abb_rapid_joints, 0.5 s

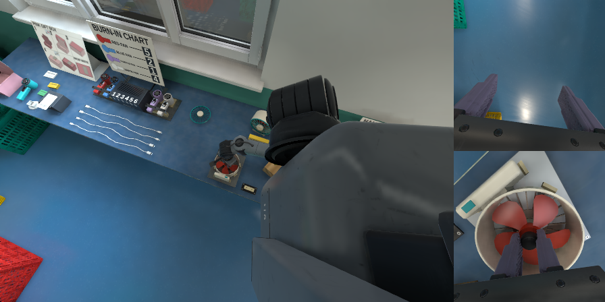R joints -32 1 20 98 -27 -66 140, 184 -346 74, -1 0 -100, 75 -66 0, 25. L joints -6 55 -22 107 -63 -41 -107, 327 360 198, 13 -2 -99, -44 -90 -4, 94. Torso joints 648. Base. Head -86 69. Camera 164 -55 1015, 3 -36 -93, -100 -7 0
T_ROB_R: MoveAbsJ [-32.5,0.6,20.1,98.5,-27.4,-65.6,139.9], vmax, fine, tool0;
T_ROB_R: g_MoveTo 24.6;
T_ROB_L: MoveAbsJ [-5.9,55.3,-22.0,106.7,-62.9,-41.4,-107.5], vmax, fine, tool0;
T_ROB_L: g_MoveTo 94.0;
Set_torso [647.8];
Set_base [0.0,0.0,0.0];
Set_head [-85.9,68.7];

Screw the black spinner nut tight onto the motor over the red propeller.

T_ROB_R: MoveAbsJ [-30.6,-7.5,25.3,98.9,-17.7,-67.4,152.5], vmax, fine, tool0;
T_ROB_R: g_MoveTo 0.0;
T_ROB_L: MoveAbsJ [-6.0,55.2,-22.1,106.6,-62.7,-41.4,-107.7], vmax, fine, tool0;
Set_torso [648.8];
Set_base [-0.1,0.0,0.0];
